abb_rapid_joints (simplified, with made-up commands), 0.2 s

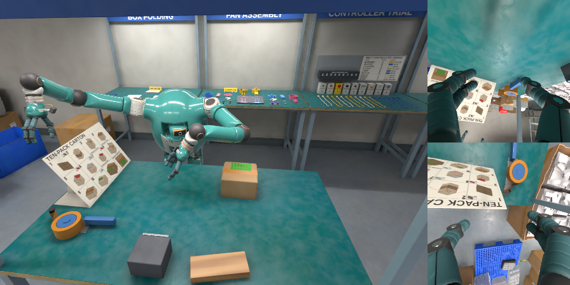R joints 127 91 -69 66 96 -104 5, 561 -499 345, 26 1 -97, 97 2 26, 101, tips 0 -60 146, 12 57 147, -12 57 147. L joints 94 52 -43 93 -83 79 72, 563 36 171, 5 -58 -82, 97 22 -9, 77, tips 0 48 146, 12 -47 147, -12 -46 147. Torso joints 375. Base. Camera 1424 246 765, -89 0 -46, 0 100 -1
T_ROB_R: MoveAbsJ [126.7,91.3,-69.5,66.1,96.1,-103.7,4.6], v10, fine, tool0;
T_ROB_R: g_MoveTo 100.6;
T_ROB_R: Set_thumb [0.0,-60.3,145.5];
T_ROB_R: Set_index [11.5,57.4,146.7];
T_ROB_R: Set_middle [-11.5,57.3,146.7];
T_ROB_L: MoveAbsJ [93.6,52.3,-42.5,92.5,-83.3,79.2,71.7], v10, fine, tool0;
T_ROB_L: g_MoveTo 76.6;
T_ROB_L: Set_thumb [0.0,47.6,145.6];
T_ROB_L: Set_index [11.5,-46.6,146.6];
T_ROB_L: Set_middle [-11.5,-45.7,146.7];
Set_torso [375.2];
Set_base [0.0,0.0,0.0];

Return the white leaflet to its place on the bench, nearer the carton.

T_ROB_R: MoveAbsJ [123.9,99.8,-67.2,76.8,101.4,-99.6,22.0], v300, fine, tool0;
T_ROB_R: g_MoveTo 85.8;
T_ROB_R: Set_thumb [0.0,-54.3,145.5];
T_ROB_R: Set_index [11.5,46.0,146.6];
T_ROB_R: Set_middle [-11.5,45.9,146.7];
T_ROB_L: g_MoveTo 76.4;
T_ROB_L: Set_thumb [0.0,47.8,145.8];
T_ROB_L: Set_middle [-11.5,-45.6,146.6];
Set_base [0.1,0.2,0.0];
